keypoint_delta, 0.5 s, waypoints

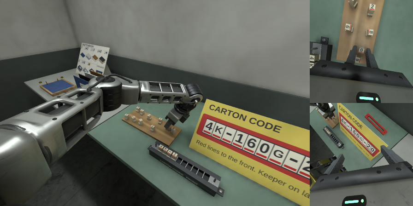R 451 161 129, -23 79 57, 93 0 37, 110. L 66 421 453, -32 91 24, 60 0 80, 27. Base. Head 29 34. Camera 475, 0 55 83, 100 0 0

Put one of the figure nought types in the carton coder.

R500500500500500500500500501 L500511500500500501499500501 B500500500
